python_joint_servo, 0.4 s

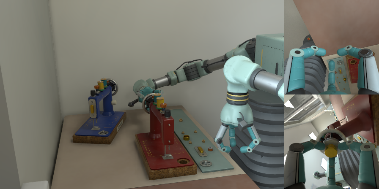R joints 58 46 -68 58 -48 102 -77, 535 -211 166, -7 100 0, -85 -6 -53, 37, tips 0 -27 132, 23 13 132, -23 14 133. L joints 90 67 -83 132 -125 117 44, 359 301 168, 0 0 -100, 95 30 0, 33, tips 0 24 133, 21 -12 132, -21 -12 132. Torso joints 350. Base. Camera 711 1112 600, -10 -95 -29, -99 11 -3
right.servo_j([1.012, 0.808, -1.180, 1.009, -0.839, 1.787, -1.345])
right.gripper.move(0.037)
right.move_thumb(0.000, -0.027, 0.132)
right.move_index(0.023, 0.013, 0.132)
right.move_middle(-0.023, 0.014, 0.133)
left.servo_j([1.571, 1.165, -1.446, 2.302, -2.174, 2.038, 0.763])
left.gripper.move(0.033)
left.move_thumb(0.000, 0.024, 0.133)
left.move_index(0.021, -0.012, 0.132)
left.move_middle(-0.021, -0.012, 0.132)
torso.move(0.350)
base.move(0.000, 0.000, 0.000)

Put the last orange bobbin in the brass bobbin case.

right.servo_j([0.994, 0.806, -1.139, 1.015, -0.864, 1.787, -1.740])
right.gripper.move(0.027)
right.move_thumb(0.000, -0.025, 0.132)
right.move_index(0.017, 0.010, 0.132)
right.move_middle(-0.017, 0.009, 0.133)
left.servo_j([1.574, 1.165, -1.446, 2.302, -2.173, 2.040, 0.762])
left.move_index(0.021, -0.013, 0.133)
left.move_middle(-0.022, -0.013, 0.133)
torso.move(0.349)
